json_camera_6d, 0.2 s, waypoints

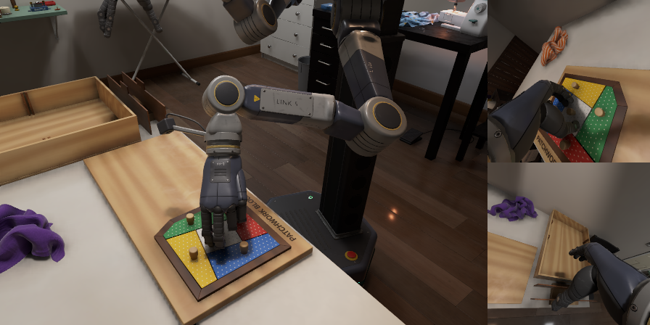R -262 -313 861, 1 83 56, -96 16 -23, 96, tips 15 -12 123, 21 106 124, 4 106 125, -13 107 122, -28 104 102. L -47 122 660, 4 83 55, 4 -55 83, 38, tips 15 -19 125, 24 -72 126, 6 -72 126, -10 -40 66, -21 -39 60. Camera 506, -1 -83 -56
{"right": {"position": [-0.262, -0.313, 0.861], "rotation": [0.280, 0.535, -0.797, -0.960, 0.165, -0.227], "gripper": 0.096, "thumb": [0.015, -0.012, 0.123], "index": [0.021, 0.106, 0.124], "middle": [0.004, 0.106, 0.125], "ring": [-0.013, 0.107, 0.122], "little": [-0.028, 0.104, 0.102]}, "left": {"position": [-0.047, 0.122, 0.660], "rotation": [-0.998, 0.016, 0.055, 0.037, -0.555, 0.831], "gripper": 0.038, "thumb": [0.015, -0.019, 0.125], "index": [0.024, -0.072, 0.126], "middle": [0.006, -0.072, 0.126], "ring": [-0.010, -0.040, 0.066], "little": [-0.021, -0.039, 0.060]}}

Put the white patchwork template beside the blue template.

{"right": {"position": [-0.262, -0.313, 0.861], "rotation": [0.281, 0.534, -0.798, -0.960, 0.164, -0.228], "gripper": 0.096, "thumb": [0.015, -0.012, 0.123], "index": [0.021, 0.106, 0.124], "middle": [0.004, 0.106, 0.125], "ring": [-0.013, 0.107, 0.122], "little": [-0.028, 0.104, 0.102]}, "left": {"position": [-0.047, 0.123, 0.661], "rotation": [-0.998, 0.016, 0.055, 0.037, -0.555, 0.831], "gripper": 0.036, "thumb": [0.015, -0.021, 0.125], "index": [0.023, -0.072, 0.126], "middle": [0.006, -0.072, 0.125], "ring": [-0.010, -0.041, 0.066], "little": [-0.021, -0.039, 0.060]}}
